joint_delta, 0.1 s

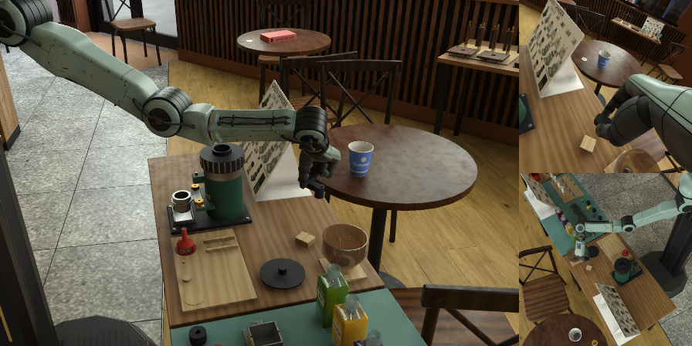R joints 29 55 42 37 -92 -57, 736 -206 1004, -19 19 -96, 81 59 -4, 5, tips 20 40 148, 21 74 149, 8 54 76, -13 52 68. Torso joints 715. Base. Camera 327 -1311 1680, 21 85 -49, 97 -25 -1

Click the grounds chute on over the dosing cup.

R500501489500508494495t503529487i506470486m500500500r500500500 T527 B500500500
